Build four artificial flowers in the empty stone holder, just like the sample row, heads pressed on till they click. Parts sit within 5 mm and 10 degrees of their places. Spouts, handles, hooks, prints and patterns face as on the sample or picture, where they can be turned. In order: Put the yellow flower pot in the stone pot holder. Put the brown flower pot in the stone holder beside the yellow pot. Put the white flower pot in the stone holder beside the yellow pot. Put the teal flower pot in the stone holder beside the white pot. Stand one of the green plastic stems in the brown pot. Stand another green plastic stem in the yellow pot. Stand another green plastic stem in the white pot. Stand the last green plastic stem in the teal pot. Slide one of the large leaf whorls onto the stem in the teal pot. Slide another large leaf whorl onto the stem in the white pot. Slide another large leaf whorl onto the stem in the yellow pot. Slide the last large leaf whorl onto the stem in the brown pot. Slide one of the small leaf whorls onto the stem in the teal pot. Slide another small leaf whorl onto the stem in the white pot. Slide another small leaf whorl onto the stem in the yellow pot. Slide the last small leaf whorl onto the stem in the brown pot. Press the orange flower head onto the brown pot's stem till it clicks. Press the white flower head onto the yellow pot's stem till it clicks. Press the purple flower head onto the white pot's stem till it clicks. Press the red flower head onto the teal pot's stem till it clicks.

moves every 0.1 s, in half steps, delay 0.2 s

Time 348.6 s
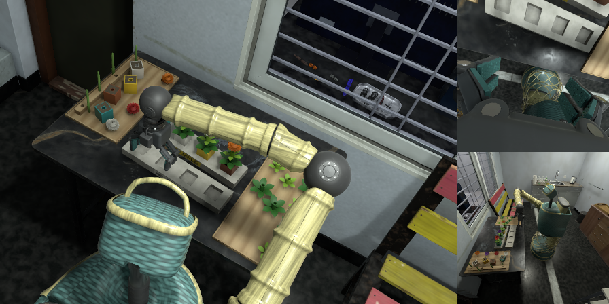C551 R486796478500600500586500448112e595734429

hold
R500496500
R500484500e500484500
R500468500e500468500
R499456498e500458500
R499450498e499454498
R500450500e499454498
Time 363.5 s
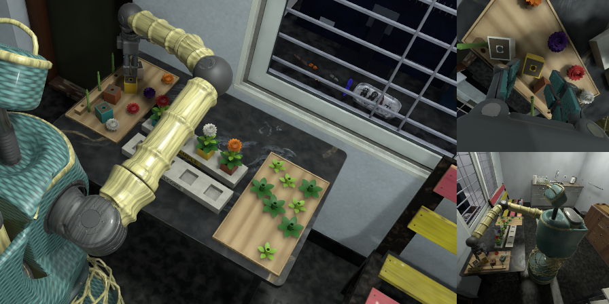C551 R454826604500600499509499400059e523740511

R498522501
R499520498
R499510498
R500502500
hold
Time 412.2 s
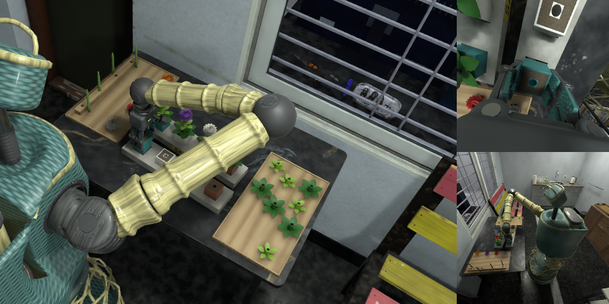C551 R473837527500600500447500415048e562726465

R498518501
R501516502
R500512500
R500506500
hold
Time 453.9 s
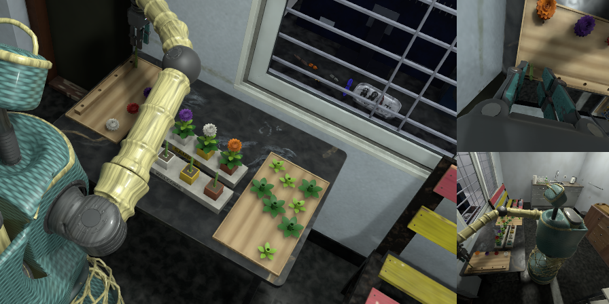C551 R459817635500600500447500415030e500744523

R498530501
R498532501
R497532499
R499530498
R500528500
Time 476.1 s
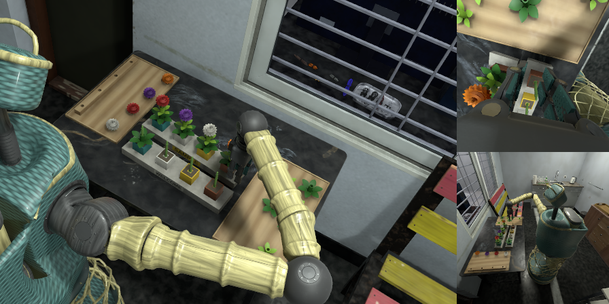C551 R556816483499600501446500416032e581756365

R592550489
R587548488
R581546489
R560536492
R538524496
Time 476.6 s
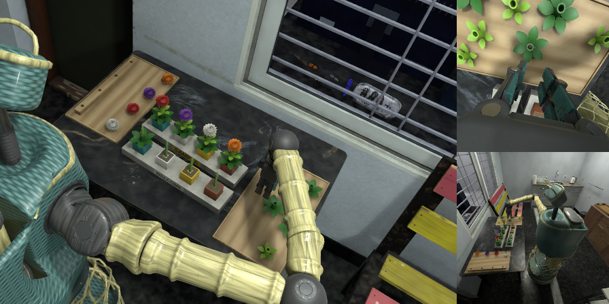C551 R581829479499600500446499416032e580764359

R519514498
hold
hold
hold
hold
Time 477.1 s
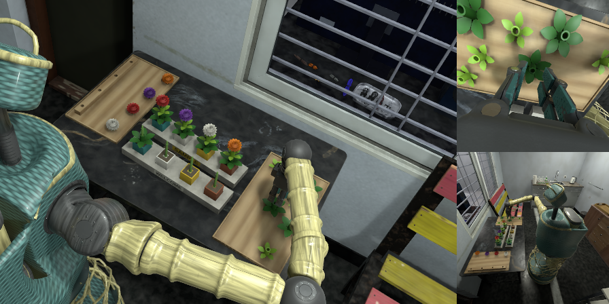C551 R591835478499600500446500416032e580765359

R498508501
R498518501
R500524500
R501526502
R498528501
R498528501
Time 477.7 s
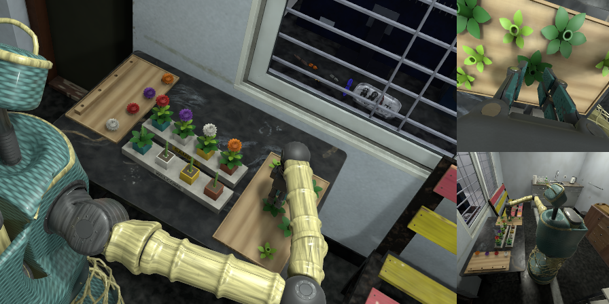C551 R591839478500600500446500416032e580765359

R498524501
R498520501
R500512500
hold
hold
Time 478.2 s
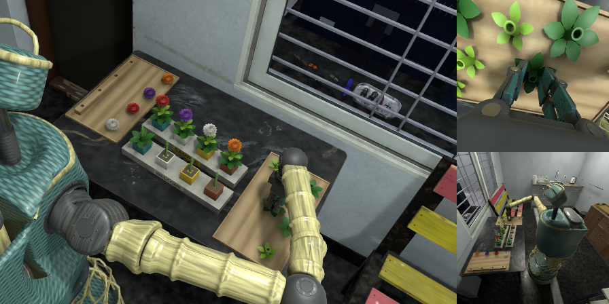C551 R590846478500600500446500416032e581765361

R498498501500500500474
hold
hold
hold
hold
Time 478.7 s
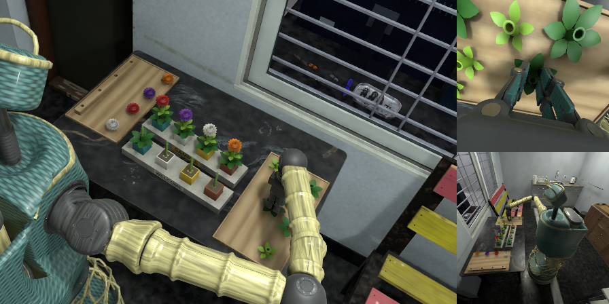C551 R591846478499600500446500416014e581765361

hold
R497482499499500498494
R496460500
R489434505500500500500
R479416507
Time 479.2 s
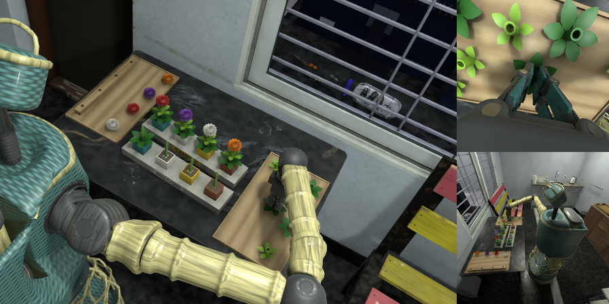C551 R591844478500600500446500416011e580765360

R464410512
R447412518500502500500e502480514
R432422525e505474524
R422434527
R413444531
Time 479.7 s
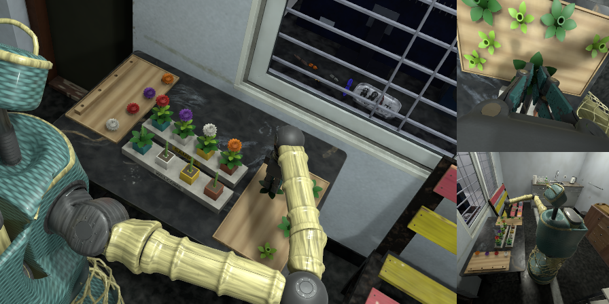C551 R581821481501600501446501416011e580762360

R409454533
R406458535
R405460533
R403464534499502503500
R401466534
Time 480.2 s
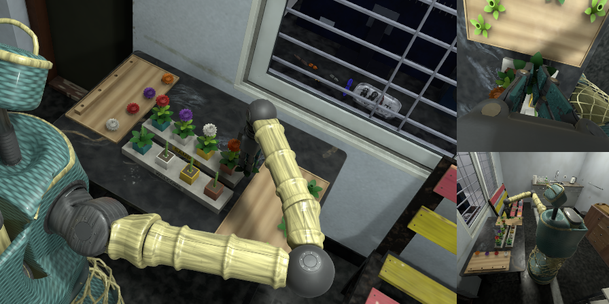C551 R557807490501600500446501416011e582749371

R402470536
R400478537e493446571
R400490535
R398500536
R404512535
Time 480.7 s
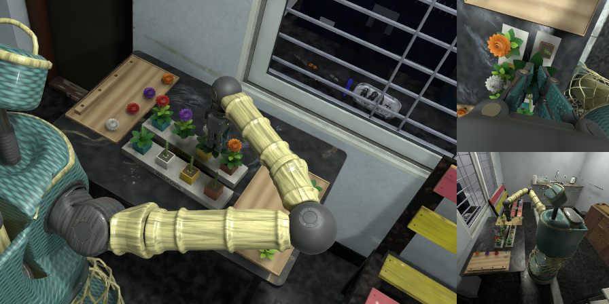C551 R531799500501600500445500417011e580733389

R413522531
R436526523
R458522515
R479512507
hold
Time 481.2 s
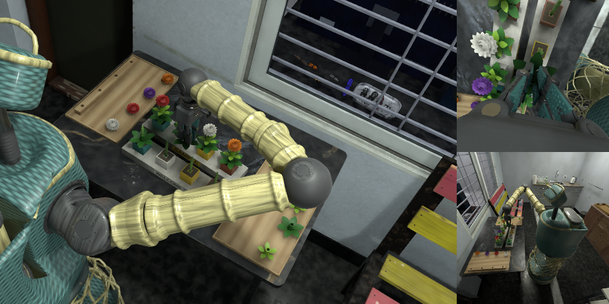C551 R509804507500600499445500417011e576720411

hold
hold
hold
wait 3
R483502506500504500500
R465502514500506500500e490488535
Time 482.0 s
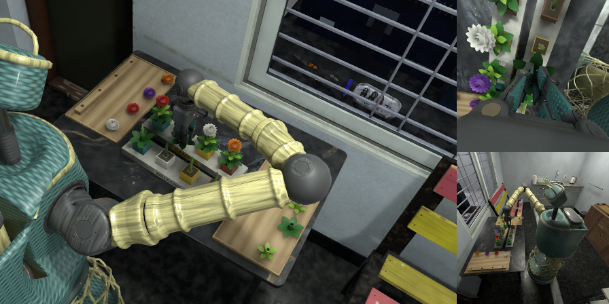C551 R507805508500600500445500417011e576720413

R449504519500506500500e485482549
R447506520500508500500e481480555
R458510515
R474516510
R488518503
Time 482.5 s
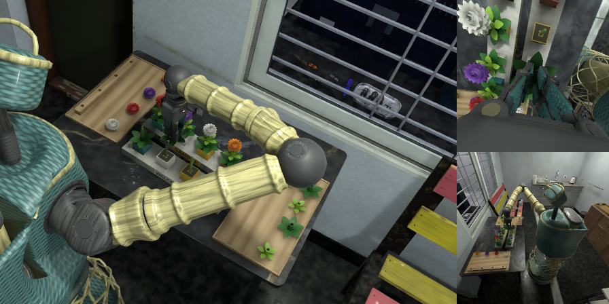C551 R498806512500600500440500420011e573716424

R498518501
R500516500
R498518501
R498524501
R500530500
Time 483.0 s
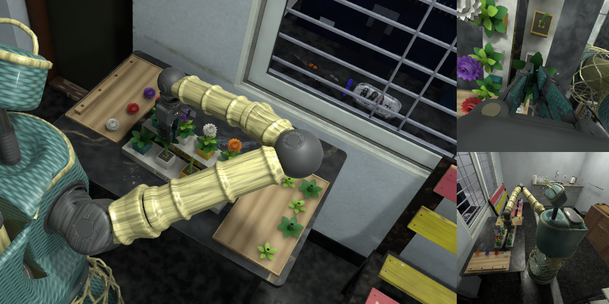C551 R495810513500600500440500420011e572716429

R500538500
R498546501
R498552501
R499554498
R499546498
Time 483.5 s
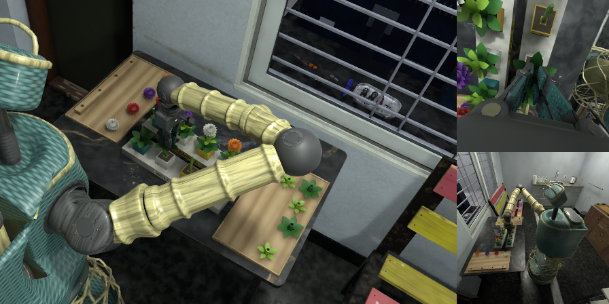C551 R495819513500600500440500420011e572719432

R498538501
R498528501
R498520501
R499512498
hold
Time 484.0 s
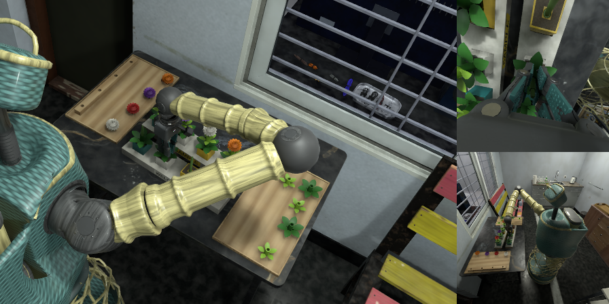C551 R494831513500600500440500420011e573723437

R500508500500500500500
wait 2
R500504500
R500504500500500500521
R500502500
hold
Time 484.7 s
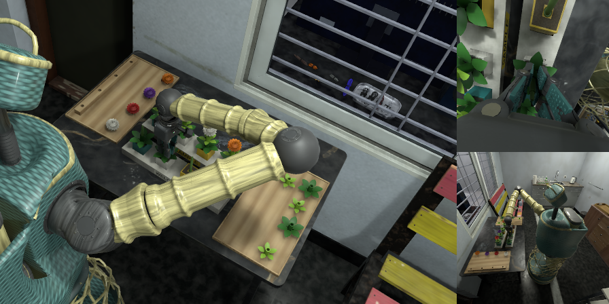C551 R494831513500600500440500420011e573724437

hold
hold
hold
R498484501
R500464500e500490485
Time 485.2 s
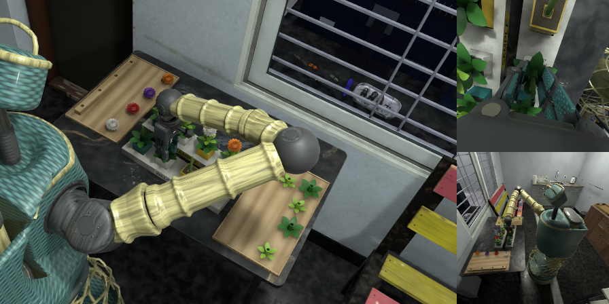C551 R494831513500600500440500420032e573724437

R499436498e498480472
R503416497e495468460
R520416491e501476445
R540430482e511494429
R566458467e523518410
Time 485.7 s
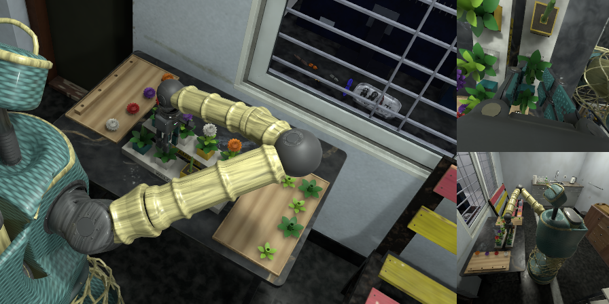C551 R495818513500600501440500420032e573719431

R586486458e529538401
R595504454e529552396
R598510455e524558399
R595512454e518560401
R595514454e514564406
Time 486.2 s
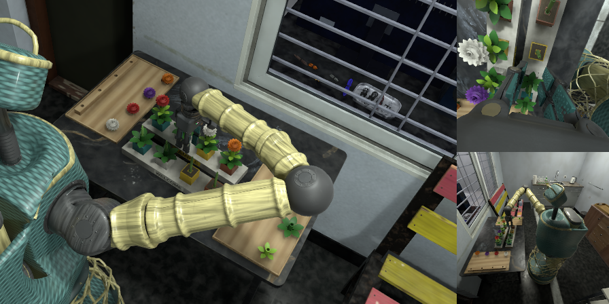C551 R513809503499600501440500420032e579725405

R595514454
R595514454
R597514453
R597512453498502496500
R595514454
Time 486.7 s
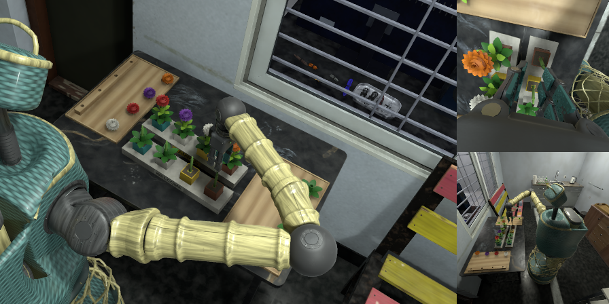C551 R540812490499600501440500420032e582744378

R595514454
R595514454
R595518454
R595526454
R592536455
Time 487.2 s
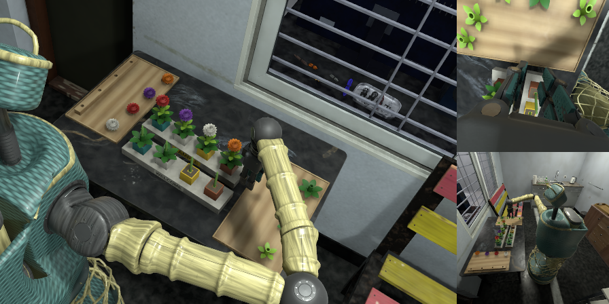C551 R569816476499600501439500420032e578765355

R588544457
R585548459
R579552461
R573552467
R554540475
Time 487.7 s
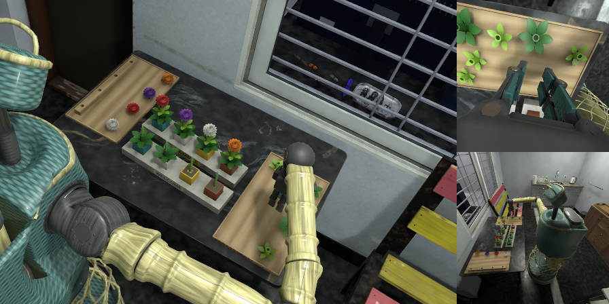C551 R591825465499600501439500420032e575777346

R536526483
R518512492
hold
hold
hold
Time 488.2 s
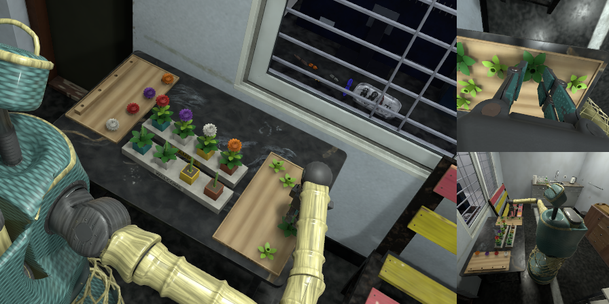C551 R604835458499600501439500420032e573782343

hold
hold
hold
R496500502
hold
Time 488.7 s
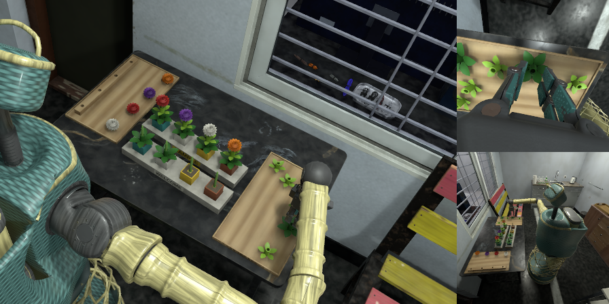C551 R604835459500600500439500421032e573781343

hold
hold
R499512498
R499522498
R498526501
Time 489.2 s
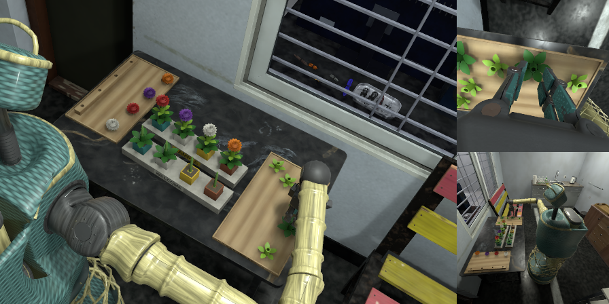C551 R603835459500600500439500420032e573782343

R496524502
R496524502
R496524502
R498524501
R498522501
